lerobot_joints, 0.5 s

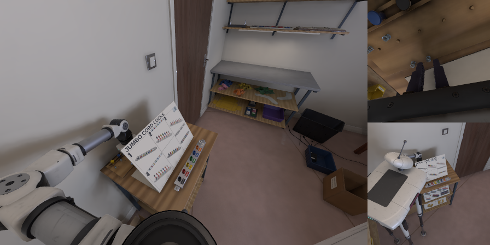R joints -63 94 107 93 79 76 -64, 726 151 49, -12 -9 -99, 61 -79 0, 19. Torso joints 682. Base. Camera 251 -21 680, 72 -19 -66, -25 -97 0
{"j1.pos": -63.0, "j2.pos": 93.9, "j3.pos": 107.2, "j4.pos": 92.7, "j5.pos": 78.9, "j6.pos": 76.3, "j7.pos": -64.2, "grip.pos": 18, "t1.pos": 681.6, "forward.pos": 0.0, "left.pos": 0.0, "turn_left.pos": 0.0}

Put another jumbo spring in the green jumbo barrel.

{"j1.pos": -62.6, "j2.pos": 93.0, "j3.pos": 108.1, "j4.pos": 92.1, "j5.pos": 79.7, "j6.pos": 75.5, "j7.pos": -64.0, "grip.pos": 18, "t1.pos": 681.6, "forward.pos": -0.1, "left.pos": -0.2, "turn_left.pos": 0.0}
